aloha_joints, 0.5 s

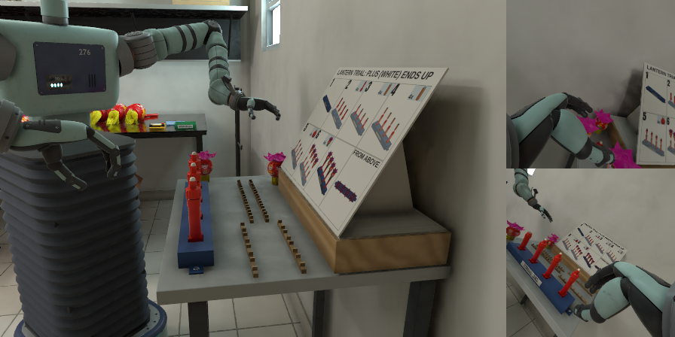R joints 92 60 -108 55 -12 69 75, 622 -246 958, -2 45 -89, 47 79 39, 30, tips 13 18 105, 18 60 105, 4 61 105. L joints 93 107 -128 133 -13 -59 -140, 462 398 961, 77 -48 -43, -53 -85 0, 68, tips 13 1 104, 18 -80 105, 3 -80 105. Torso joints 230. Base. Camera 1096 -493 1107, -58 76 -28, 79 61 0
[1.615, 1.871, -2.232, 2.317, -0.225, -1.031, -2.442, 0.84, 0.013, 0.001, 0.104, 0.018, -0.080, 0.105, 0.003, -0.080, 0.105, 1.598, 1.050, -1.881, 0.956, -0.206, 1.198, 1.303, 0.38, 0.013, 0.018, 0.105, 0.018, 0.060, 0.105, 0.004, 0.061, 0.105, 0.230, 0.000, 0.000, 0.000]

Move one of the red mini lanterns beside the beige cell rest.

[1.342, 1.726, -2.097, 2.070, -0.474, -1.043, -2.115, 0.85, 0.013, 0.001, 0.104, 0.018, -0.080, 0.105, 0.003, -0.080, 0.105, 1.592, 1.044, -1.880, 0.949, -0.205, 1.201, 1.300, 0.38, 0.013, 0.017, 0.105, 0.018, 0.060, 0.105, 0.004, 0.060, 0.105, 0.231, 0.000, 0.000, 0.000]
